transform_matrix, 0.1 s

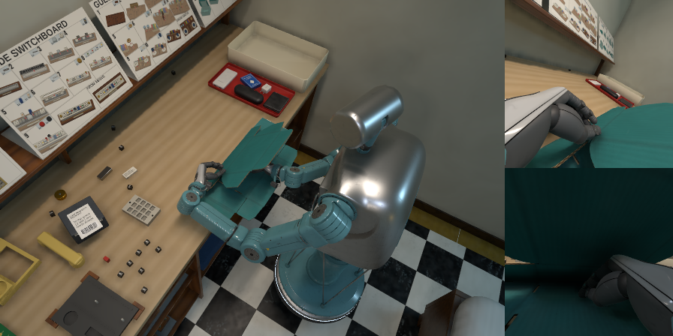R 498 30 813, 67 40 -63, 73 -49 47, 0, tips 12 53 120, 21 44 123, 10 59 127. L 551 112 870, -44 -82 -37, -87 48 -4, 5, tips 18 -37 125, 21 -57 125, 4 -57 126. Base. Camera 121 792 2017, 23 -53 -81, -86 -50 8
right matrix: 0.126 0.734 0.668 0.498 0.774 -0.494 0.396 0.030 0.620 0.467 -0.630 0.813; gripper: 0.000; thumb: 0.012 0.053 0.120; index: 0.021 0.044 0.123; middle: 0.010 0.059 0.127
left matrix: -0.209 -0.874 -0.439 0.551 -0.309 0.485 -0.818 0.112 0.928 -0.036 -0.371 0.870; gripper: 0.005; thumb: 0.018 -0.037 0.125; index: 0.021 -0.057 0.125; middle: 0.004 -0.057 0.126
base: 0.000 0.000 0.000

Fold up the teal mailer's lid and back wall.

right matrix: 0.135 0.745 0.653 0.498 0.776 -0.490 0.398 0.031 0.616 0.452 -0.644 0.805; thumb: 0.019 0.075 0.107; index: 0.018 0.028 0.114; middle: 0.005 0.040 0.118
left matrix: -0.208 -0.874 -0.438 0.552 -0.309 0.484 -0.819 0.113 0.928 -0.035 -0.371 0.869; gripper: 0.008; thumb: 0.013 -0.033 0.125; middle: 0.004 -0.057 0.125
